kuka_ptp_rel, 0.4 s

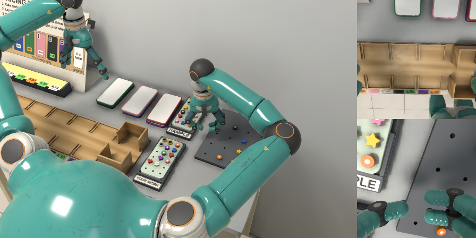R joints 128 57 -71 99 -82 102 -42, 528 -108 57, 3 -9 -100, 40 -91 10, 16, tips 0 -17 130, 12 16 131, -12 16 131. L joints 159 88 -81 104 -55 115 -33, 427 266 245, 0 0 -100, 0 -100 0, 126, tips 0 75 145, 12 -74 147, -12 -74 147. Torso joints 258. Base. Camera -287 -416 928, 65 33 -69, 45 -89 0

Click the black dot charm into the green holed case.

R: PTP_REL {A1 -1.93, A2 1.09, A3 -1.07, A4 -15.10, A5 -4.15, A6 -0.25, A7 -11.02}
R: GRIP(15.7)
